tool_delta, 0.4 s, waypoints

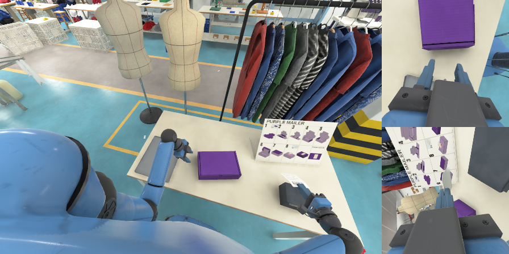R 527 694 193, 7 45 89, -3 90 -44, 0. L -10 736 375, 42 91 0, -22 10 -97, 48. Camera 882, 0 78 63, 100 0 0

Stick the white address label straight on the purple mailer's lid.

R382420582493496498499 L513519502512497476500
